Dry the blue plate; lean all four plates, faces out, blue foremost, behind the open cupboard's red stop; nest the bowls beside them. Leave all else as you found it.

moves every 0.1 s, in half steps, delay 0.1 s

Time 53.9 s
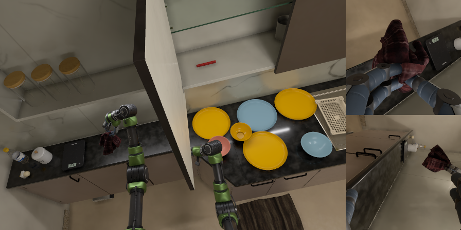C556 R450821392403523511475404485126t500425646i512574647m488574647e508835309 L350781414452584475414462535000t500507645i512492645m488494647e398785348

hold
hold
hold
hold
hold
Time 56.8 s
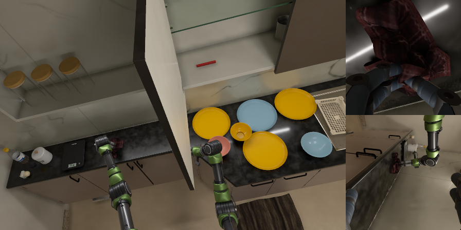C556 R450821392403523511475404485126t500425646i512574647m488574647e508835309 L319857432511596525409500541000t500507645i512492645m488494647e367807332

hold
hold
hold
hold
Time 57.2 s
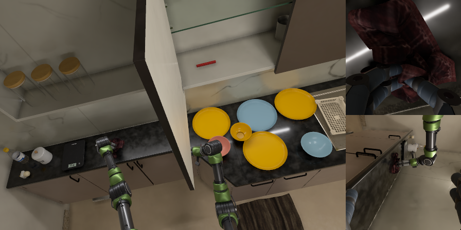C556 R450821392403523511475404485126t500425646i512574647m488574647e508835309 L319859432511596525409500541000t500507645i512492645m488494647e367807332

hold
Lt500477486i500515493m500519490
Lt500497496i500498499m500500497
Lt500521500i500479501m500480500
Lt500525501i500472501m500473500
Lt500531501i500473501m500472500
Lt500517500i500486500
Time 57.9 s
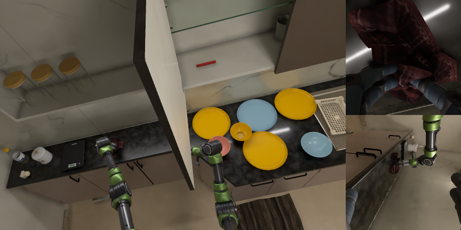C556 R450821392403523511475404485126t500425646i512574647m488574647e508835309 L319860432511596525409500541024t500521645i512478646m488481647e367807332

Lm500492500
Lt500501500
L501492496
L503484494
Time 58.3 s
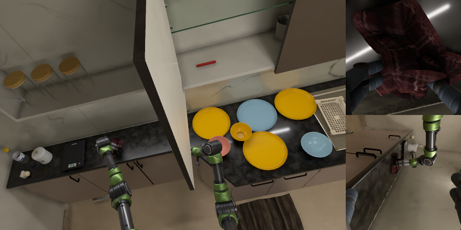C556 R450821392403523511475404485126t500425646i512574647m488574647e508835309 L319860432511596525409500541056t500537645i512464646m488464646e368807332

L503466491
L503448489
L504424482
L506404470
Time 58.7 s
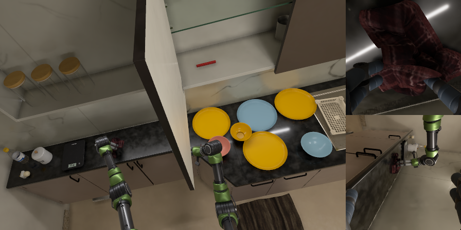C556 R450821392403523511475404485126t500425646i512574647m488574647e508835309 L319857431511596525409500541056t500537645i512464646m488464647e368808332

L509396462
L509400456
L510416457
L509434464
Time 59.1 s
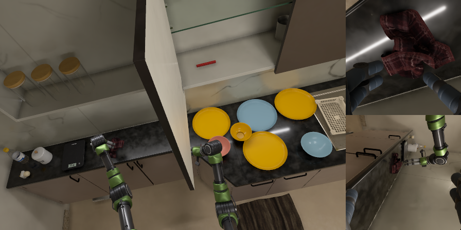C556 R450821392403523511475404485126t500425646i512574647m488574647e508835309 L320841426511596526409499541056t500537645i512464646m488464647e368811330

L508456474
hold
L503490491
hold
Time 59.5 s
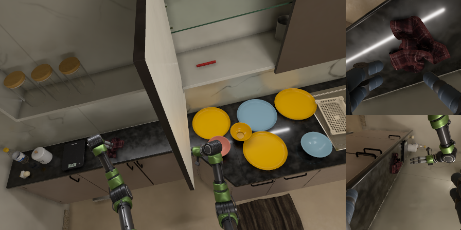C556 R450821392403523511475404485126t500425646i512574647m488574647e508835309 L321833422511596526409499541056t500537645i512464646m488464647e367813329

hold
hold
hold
B501498501
B502493502
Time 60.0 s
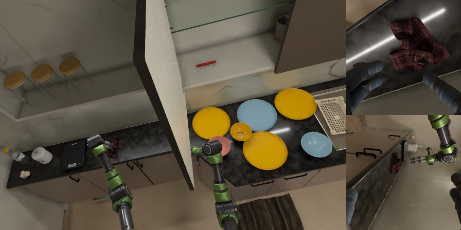C556 R450821392403523511475404485126t500425646i512574647m488574647e508835309 L321832422511596525409500541056t500537645i512464646m488464647e367812329

B505485504
B507477506
B510469508
B513462510
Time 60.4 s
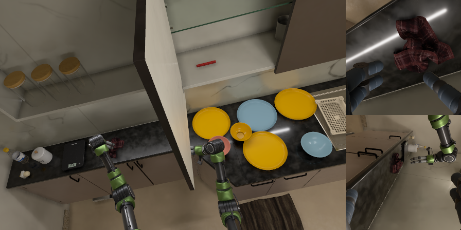C556 R454821393403523510475404485126t500425646i512574647m488574647e513835311 L325832421511596525408500540056t500537645i512464646m488464647e372812329

B515455512
B517449514
B518444515
B520440516
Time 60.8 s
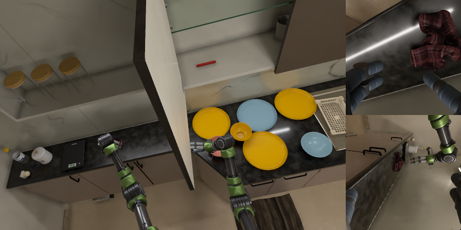C556 R467821397403523507476404484126t500425646i512574647m488574647e529835317 L337832421510596526407500537056t500537645i512464646m488464647e387812331

B521436517
B523433518
B523431518
B524431519
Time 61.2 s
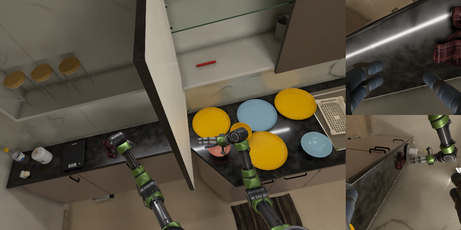C556 R488821404403523501477404482126t500425646i512574647m488574647e551835326 L357832421509596526405500532056t500537645i512464646m488464647e410812333

B523431519
B523431519
B522433518
B522436517
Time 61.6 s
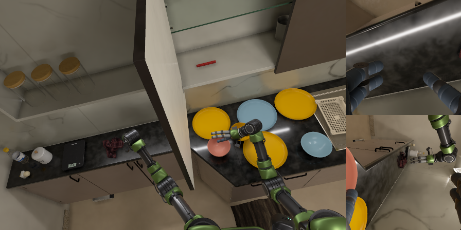C556 R508821413403523496478404481126t500425646i512574647m488574647e576835338 L377832422507596527404500527056t500537645i512464646m488464647e434812337

B521440516
B519444515
B517449514
B515455512
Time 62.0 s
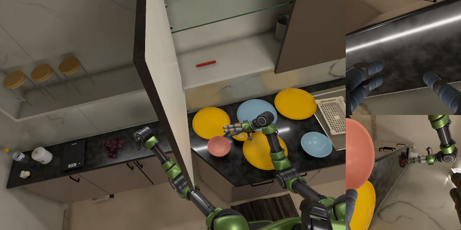C556 R524821420403523492479404480126t500425646i512574647m488574647e597835350 L392832424506596527403500523056t500537645i512464646m488464647e455812342

B512462510
B510469508
B508476506
B505484505
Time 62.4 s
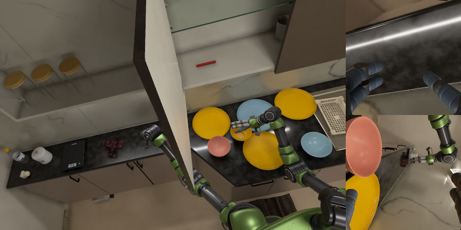C556 R536821426403523489480404480126t500425646i512574647m488574647e610835358 L404832425505596527402500519056t500537645i512464646m488464647e469813346

B502492502
hold
hold
hold
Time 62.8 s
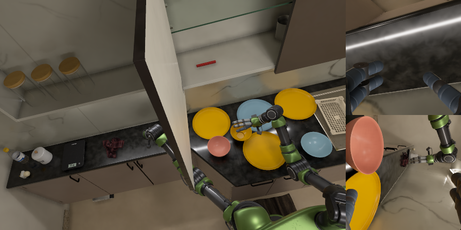C556 R538820427403523488480404479126t500425646i512574647m488574647e614835360 L406832426505596527402500519056t500537645i512464646m488464647e472813347

hold
hold
hold
hold
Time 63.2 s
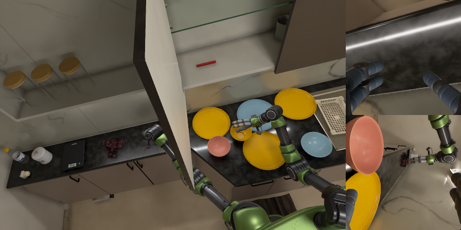C556 R538821427403523488479404480126t500425646i512574647m488574647e614835360 L406832426505596527402500519056t500537645i512464646m488464647e472812347

hold
hold
R503494497 L503494497
R504486498e500484503 L504484498e500484503
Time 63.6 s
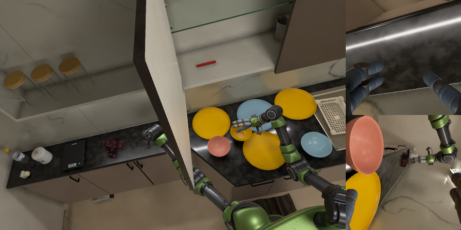C556 R538821427403523488479404479126t500425646i512574647m488574647e614835360 L406832426505596527402500519056t500537645i512464646m488464647e472812347

R504472498e500470503 L504470498e500470503
R504456498e500454503 L504454498e500452503
R503444497e499444504 L503442497e500442503
R503432497e497438506 L503430497e499434504
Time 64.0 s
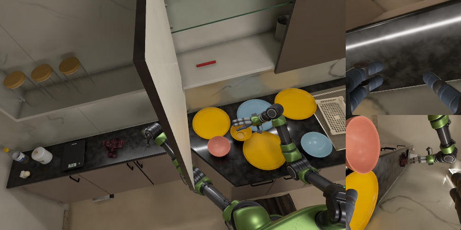C556 R538817427403523488479404480126t500425646i512574647m488574647e614832360 L406829426505596527402500519056t500537645i512464646m488464647e472809347

R501430499e497436506 L503430497e499434504
R501434499e497438506 L501434499e499436504
R501440499e499442504 L501438499e499438504
R503446497e499444501 L501444499e500442503
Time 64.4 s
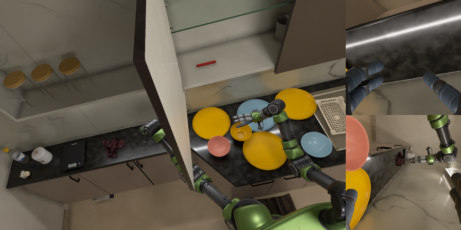C556 R538805427403523488479404479126t500425646i512574647m488574647e614822361 L406817426505596527402500519056t500537645i512464646m488464647e472799347

R503444497e499444501 L503442497e500442503
R503446497e500444500 L503444497e501444501
R503444497e499444501 L503442497e500442503
R503448497e499444501 L503446497e500444503
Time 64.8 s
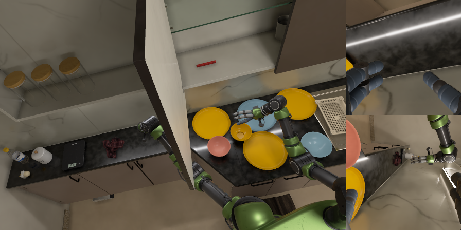C556 R538796427403523488479404479126t500425646i512574647m488574647e614813361 L406808426505596527402500519056t500537645i512464646m488464647e472791347

R503446497e499444501 L503446497e500442503
R503444497e500442503 L503442497e500440503
R503444497e499442501 L503442497e500440503
R503444497e499442501 L503442497e500440503
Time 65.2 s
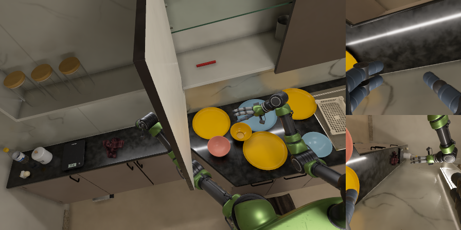C556 R538789427403523488479404480126t500425646i512574647m488574647e614805361 L406801426505596527402500519056t500537645i512464646m488464647e472782347

R503442497e500442503 L503442497e500440503
R503442497e500442503 L503442497e500440503
R501446499e499442501 L504446498e500442503
R501456499e501446499 L504454498e503446500
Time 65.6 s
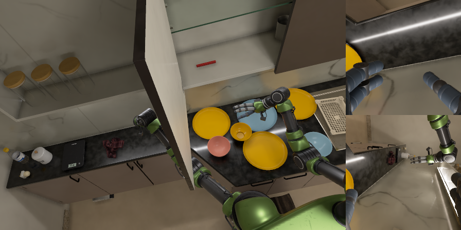C556 R538779427403523488479404479126t500425646i512574647m488574647e614796361 L406790426505596527402500519056t500537645i512464646m488464647e472773347

R503470497e501460499 L504468498e501460501
R504484498
hold
hold
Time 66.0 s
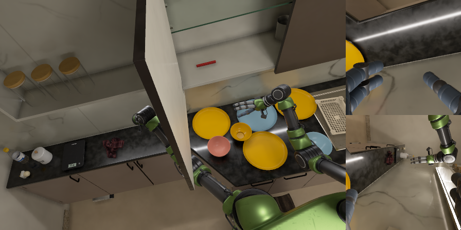C556 R538775427403523488479404480126t500425646i512574647m488574647e614789360 L406786426505596527402500519056t500537645i512464646m488464647e472766347

hold
hold
hold
R516504501499504499500t500502500i500498500m500498500 L514502500501498499500t500498500i500502500m500503500
R528516508497506497500t500511500i500489500m500489500 L526510505503494494500t500489500i500511500m500511500
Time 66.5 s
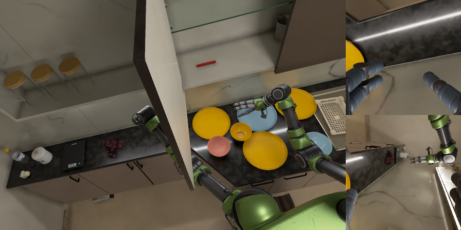C556 R538774427403523488479404480126t500425646i512574647m488574647e614789360 L406786426505596527402500519056t500537645i512464646m488464647e472766347

R556534520494514494500t500512500i500488500m500488500 L547524514507488490500t500488500i500512500m500512500
R581550530491520492500t500511500i500489500m500489500 L570534522508484486500t500488500i500512500m500512500
R609566540488528489500t500510499i500490499m500490499 L596548530511478480500
R624578543487532488500t500511500i500489500m500489500 L617560537512472476500t500493498i500505499m500506498
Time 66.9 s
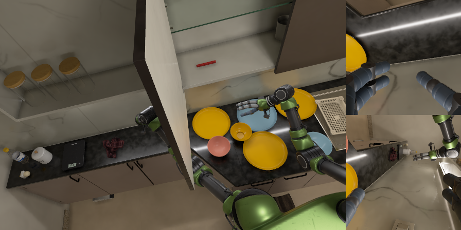C556 R544779430404526494476404483108t500437646i512562647m488562647e617791359 L411789428508595530401504514034t500526646i512475646m488475647e475769347

R636584543487534488500t500511500i500489500m500489500 L633568540515468473500t500497500i500503500m500504500
R638586543485536486500t500512500i500488500m500488500 L641572540516464471500t500496499m500503499
R641586540485536486500t500511500i500489500m500489500 L649572537516464471500t500488496i500509497m500510497
R642584539485538486500t500511500i500489500m500489500 L652570534515464470500t500499500i500501500m500501500
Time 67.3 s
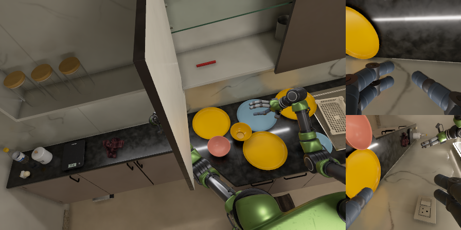C556 R565792438406532509467406496082t500450646i512549647m488549647e626796356 L431800435515591539402517498023t500520645i512479646m488480646e485779346

R644584537485538486500t500512500i500488500m500488500 L656568530513464471500t500492497i500508498m500507498
R644584534487540485500t500512500i500488500m500488500 L658566526513462471500t500505503i500498502m500497502
R645584530487540485500t500512500i500488500m500488500 L659564519515462473500t500497500i500502500m500502500
R645582527487540485500t500512500i500488500m500488500 L662562513513462474500t500506503i500497502m500496502
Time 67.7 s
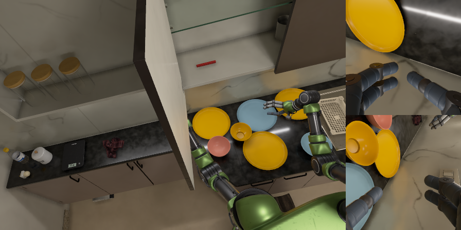C556 R588806445412540525461409511055t500464646i512535647m488535647e634799352 L456811441520584550408533480011t500513643i512485645m488486645e497789343

R648582524487540485500t500513500i500487500m500487500 L663558506513462474500t500504501i500498501
R646580523487540485500t500503499i500497499m500497499 L664554499512462473500
R648580519487542485500t500512496i500491497m500491497 L665548491513462474500
R648578516487542485500t500502500i500498500m500498500 L665544483512464476500
